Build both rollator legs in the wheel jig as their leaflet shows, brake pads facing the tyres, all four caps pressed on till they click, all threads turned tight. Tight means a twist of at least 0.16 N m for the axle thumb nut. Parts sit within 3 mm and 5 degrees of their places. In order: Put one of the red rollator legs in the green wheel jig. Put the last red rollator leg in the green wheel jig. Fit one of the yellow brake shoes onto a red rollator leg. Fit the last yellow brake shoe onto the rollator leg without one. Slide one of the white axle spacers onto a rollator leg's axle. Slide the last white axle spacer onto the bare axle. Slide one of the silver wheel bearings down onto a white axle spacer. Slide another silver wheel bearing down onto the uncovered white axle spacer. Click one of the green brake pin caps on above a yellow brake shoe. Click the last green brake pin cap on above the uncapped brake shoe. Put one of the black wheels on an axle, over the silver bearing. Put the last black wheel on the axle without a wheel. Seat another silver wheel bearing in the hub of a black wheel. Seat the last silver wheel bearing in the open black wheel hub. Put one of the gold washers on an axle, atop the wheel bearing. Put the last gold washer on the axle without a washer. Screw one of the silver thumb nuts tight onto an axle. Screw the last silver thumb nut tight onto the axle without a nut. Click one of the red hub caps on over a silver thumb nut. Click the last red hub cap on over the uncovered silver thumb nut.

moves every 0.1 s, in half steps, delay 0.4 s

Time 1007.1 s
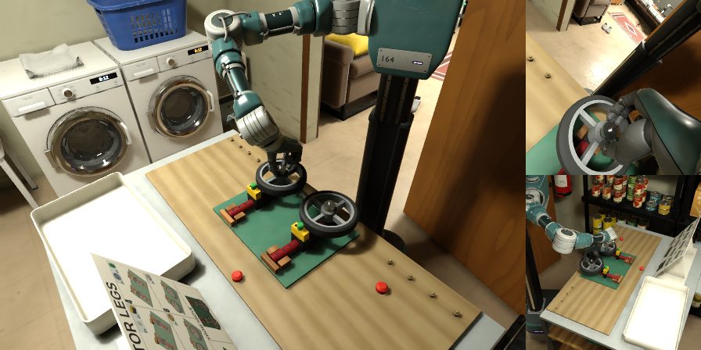C539 R507646440500600501566499575031t515524624i524570625m506570626r490540566l478539559e473567490

R502498501500506500500t500503499i500498500m500498499
R502500501501510502500t501513496i499494498m499493497r500500498l501501499
R502500501501520502500t502523492i498490496m499489494r500500497l501501497e498496513
R502498499500536500500t503527490i498488496m499487494
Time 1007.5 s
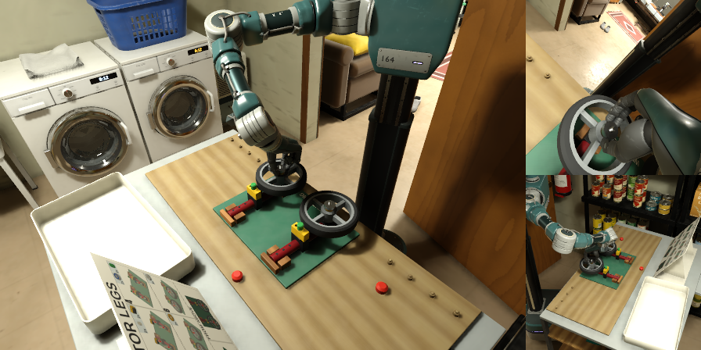C539 R506646440500600501567499574023t515528625i524566626m507565626r490540566l478539559e473567490

R502498501498556501500r500500497
R502498501498582501500t504525491i498487496m500488495r500500497l501500498e494498573
R502498501498602501500l501500498
R502498501500610500500r500500497l500500498
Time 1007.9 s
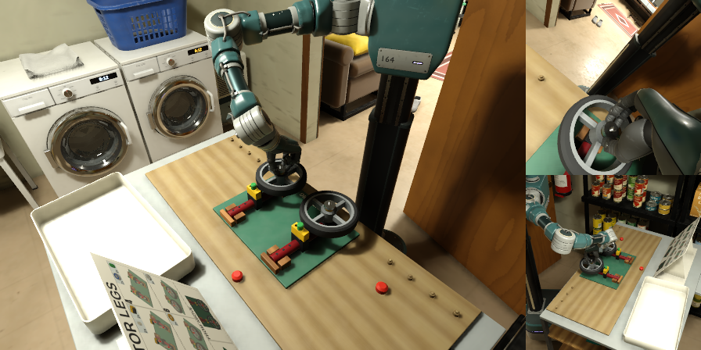C539 R506646440500600501575499566019t514530624i524564625m506563625r490540564l479540557e472567491

R502498501498610501500l500500498
R502498501498610501500e512490594
R502498501498604501500t505525491r500501497l500501498
R502498501498590501500
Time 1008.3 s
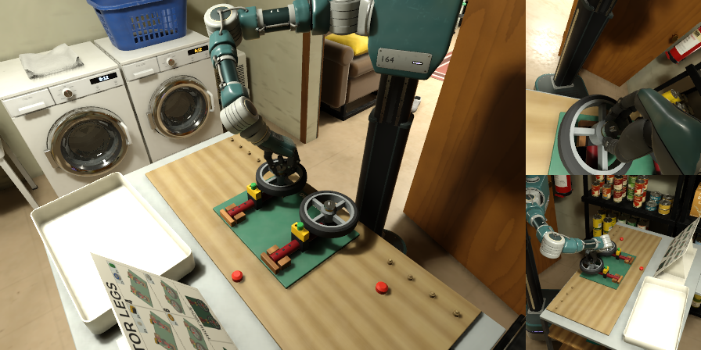C539 R506646440499600501600500509018t514530624i524564625m506563625r490540561l479540555e471567505

R502498501498578501500
R502498501498570501500r500501499l500501499
R502498501498566501500
R504498501500562500500
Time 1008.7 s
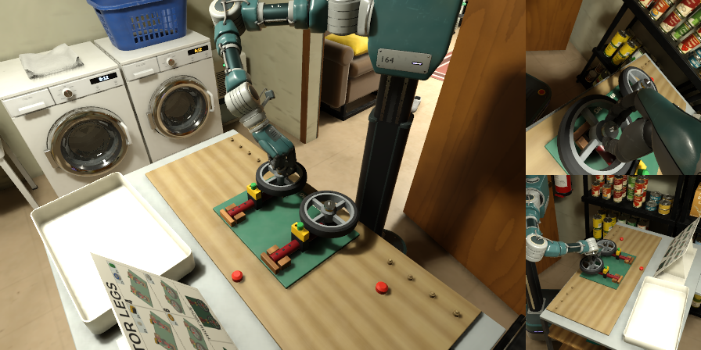C539 R506646440500600502582501443018t514530624i524564625m506563625r490540559l479540553e473565524

R504498501500560500500r500501499
R504498501501562502500
R504498501501564502500
R504498499498566501500e500516492
